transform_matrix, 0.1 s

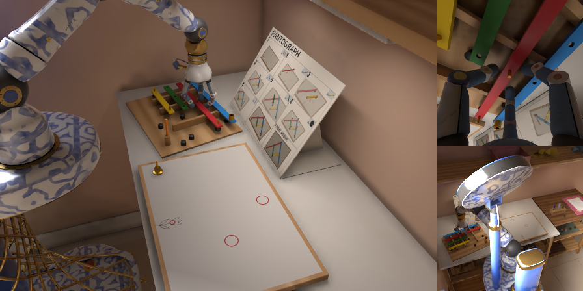R 567 234 46, 0 -1 -100, 98 18 0, 42, tips 0 -29 147, 25 15 146, -25 14 146. Base. Camera 304 -838 705, 23 76 -61, 95 -30 -2
matrix: -0.180 0.984 0.003 0.567 0.984 0.180 -0.008 0.234 -0.008 0.001 -1.000 0.046; gripper: 0.042; thumb: 0.000 -0.029 0.147; index: 0.025 0.015 0.146; middle: -0.025 0.014 0.146
base: 0.000 0.000 0.000

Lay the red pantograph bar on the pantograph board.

matrix: -0.180 0.984 0.004 0.567 0.984 0.180 -0.007 0.235 -0.007 0.002 -1.000 0.043; gripper: 0.043; index: 0.025 0.015 0.147; middle: -0.025 0.015 0.147
